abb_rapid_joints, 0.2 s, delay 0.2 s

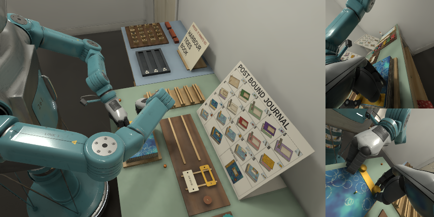R joints 89 27 -93 77 119 -64 -71, 499 -58 60, -1 3 -100, -35 94 3, 14, tips 10 32 124, 21 62 125, 4 60 125. L joints 61 20 -79 115 30 -56 33, 407 -97 54, 12 -22 -97, -48 84 -25, 0, tips 21 -44 80, 19 -39 120, 6 -44 75. Torso joints 258. Base. Camera 425 -648 781, 17 65 -74, 97 -25 1
T_ROB_R: MoveAbsJ [89.1,26.7,-93.2,76.9,119.4,-63.5,-71.4], vmax, fine, tool0;
T_ROB_R: g_MoveTo 13.6;
T_ROB_R: Set_thumb [10.1,32.2,124.0];
T_ROB_R: Set_index [20.9,61.8,125.3];
T_ROB_R: Set_middle [4.1,59.9,124.5];
T_ROB_L: MoveAbsJ [61.1,19.7,-78.7,114.9,29.7,-56.4,33.4], vmax, fine, tool0;
T_ROB_L: g_MoveTo 0.0;
T_ROB_L: Set_thumb [21.4,-44.0,80.2];
T_ROB_L: Set_index [18.8,-39.1,120.4];
T_ROB_L: Set_middle [5.8,-43.8,74.8];
Set_torso [258.0];
Set_base [0.0,0.0,0.0];

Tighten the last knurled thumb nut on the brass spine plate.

T_ROB_R: MoveAbsJ [90.4,31.8,-95.6,86.4,113.0,-51.8,-53.0], vmax, fine, tool0;
T_ROB_R: g_MoveTo 0.5;
T_ROB_R: Set_thumb [26.1,64.2,110.0];
T_ROB_R: Set_index [19.5,41.6,117.0];
T_ROB_R: Set_middle [4.6,52.3,120.7];
T_ROB_L: MoveAbsJ [60.8,19.8,-79.0,114.3,29.4,-56.1,33.1], vmax, fine, tool0;
T_ROB_L: Set_thumb [21.4,-44.1,80.1];
T_ROB_L: Set_index [17.8,-44.3,122.7];
T_ROB_L: Set_middle [5.8,-43.8,74.7];
Set_base [0.1,-0.2,0.0];
